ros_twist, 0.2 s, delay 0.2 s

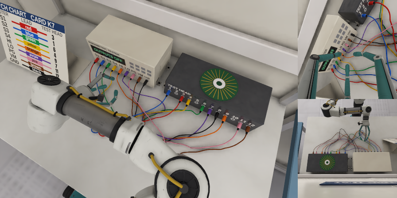R 624 18 141, 77 0 -64, -64 1 -77, 46, tips 0 -29 200, 25 15 199, -26 15 199. Base. Camera 386 -288 724, 40 21 -89, 47 -88 0

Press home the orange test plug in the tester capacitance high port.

twist: {linear: {x: -0.071, y: -0.088, z: 0.055}, angular: {x: 0.01, y: 0.06, z: 0.01}}
gripper: {position: 0.046}
thumb: {thumb_x: 0.000, thumb_y: 0.000, thumb_z: 0.000}
index: {index_x: 0.000, index_y: 0.000, index_z: 0.000}
middle: {middle_x: 0.000, middle_y: 0.000, middle_z: 0.000}
cmd_vel: {linear: {x: 0.000, y: 0.000}, angular: {z: 0.00}}
